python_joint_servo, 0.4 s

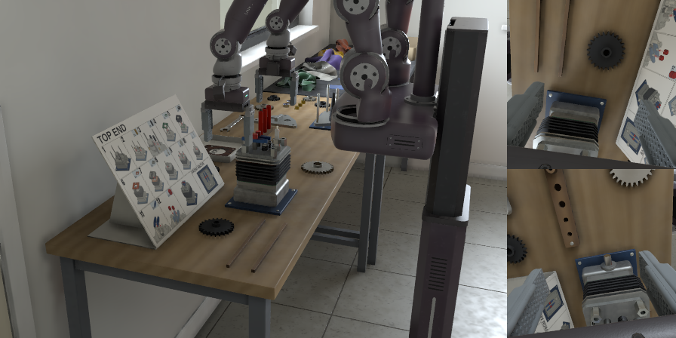R joints -12 -6 49 100 1 37 -79, 363 -120 246, 0 1 -100, -100 0 0, 94. L joints 12 10 24 116 0 31 -102, 364 253 243, -1 0 -100, 100 -1 -1, 94. Torso joints 841. Base. Camera -159 1514 694, 32 -88 -36, -94 -34 0
right.servo_j([-0.215, -0.101, 0.851, 1.740, 0.020, 0.650, -1.373])
right.gripper.move(0.094)
left.servo_j([0.207, 0.174, 0.415, 2.023, 0.002, 0.538, -1.786])
left.gripper.move(0.094)
torso.move(0.841)
base.move(0.000, 0.000, 0.000)

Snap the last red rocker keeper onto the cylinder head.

right.servo_j([-0.140, -0.105, 0.858, 1.755, 0.003, 0.634, -1.433])
left.servo_j([0.207, 0.174, 0.415, 2.024, 0.000, 0.537, -1.783])
